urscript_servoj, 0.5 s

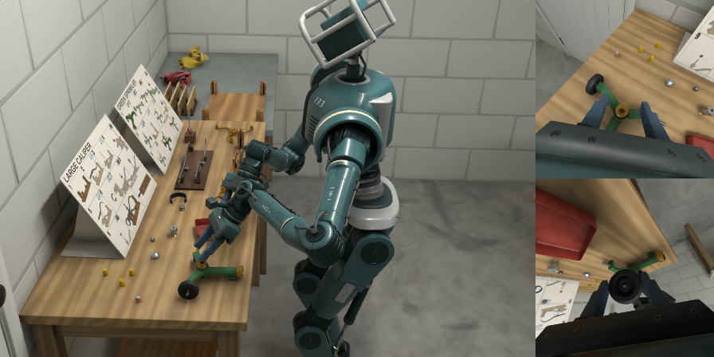R joints 27 -6 -58 107 16 -80 8, 369 186 112, 36 61 -71, -86 51 0, 55. L joints 27 67 -50 132 19 -82 -102, 434 324 93, 63 26 -73, 33 -94 -6, 54. Torso joints 439. Base. Camera 212 1667 1111, 3 -86 -51, -100 -4 1
servoj([0.4669, -0.1039, -1.0108, 1.8692, 0.2812, -1.3934, 0.1481]) # right
rq_move(128) # right
servoj([0.4783, 1.1742, -0.8765, 2.2958, 0.3231, -1.4254, -1.7787]) # left
rq_move(129) # left
set_torso([0.439])
set_base([0.000, 0.000, 0.0000])

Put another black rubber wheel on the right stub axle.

rq_move(150) # right
servoj([0.4277, 1.1342, -0.9190, 2.2300, 0.2288, -1.3804, -1.7375]) # left
rq_move(157) # left
